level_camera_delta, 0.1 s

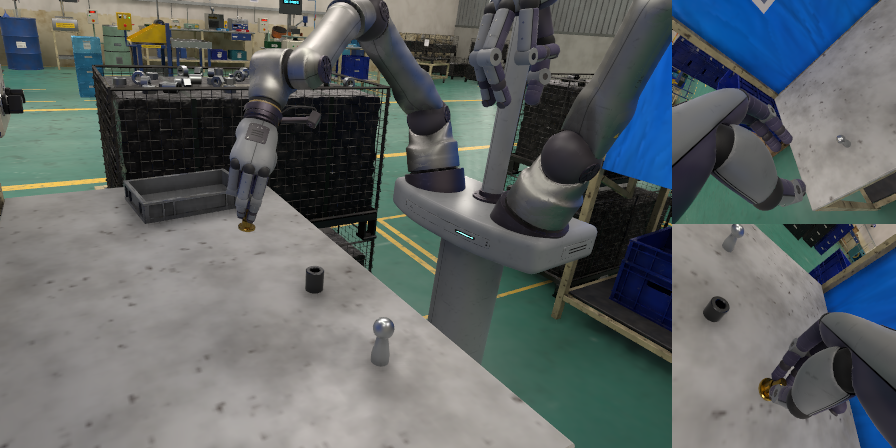R -129 307 755, -21 98 0, 2 1 -100, 1, tips 17 42 136, 23 63 138, 6 57 137, -11 28 71. L 206 61 553, 8 99 -13, 85 0 52, 46, tips 16 -20 137, 25 -83 138, 6 -82 138, -11 -31 88. Camera 405, 3 39 92, 100 -6 0

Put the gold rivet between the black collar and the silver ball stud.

R537504463499496500499t500512496i499492497m500495497r500500500 L500500500500500500501t500500500r500500500
